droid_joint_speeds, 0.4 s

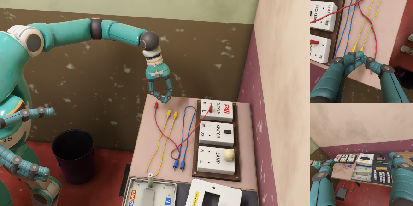R joints 71 72 1 124 79 -75 131, 499 -187 452, 78 53 -34, 50 -85 -18, 126, tips 0 -75 146, 12 74 147, -12 74 147. L joints 32 74 -3 101 79 -80 47, 507 415 77, 35 -19 -92, -86 -46 -23, 0, tips 0 6 144, 12 -3 146, -12 -3 146. Torso joints 446. Base. Camera 905 -522 998, -31 66 -68, 91 42 0

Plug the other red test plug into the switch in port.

[0.00, 0.00, 0.00, 0.00, 0.00, 0.00, 0.00, 0.00, 0.000, 0.000, 0.000, 0.000, 0.000, 0.000, 0.000, 0.000, 0.000, 0.16, 0.08, -0.18, -0.08, 0.05, -0.28, -0.13, 0.86, 0.000, 0.030, 0.003, 0.000, -0.034, 0.003, 0.000, -0.034, 0.003, 0.000, 0.000, 0.000, 0.000]
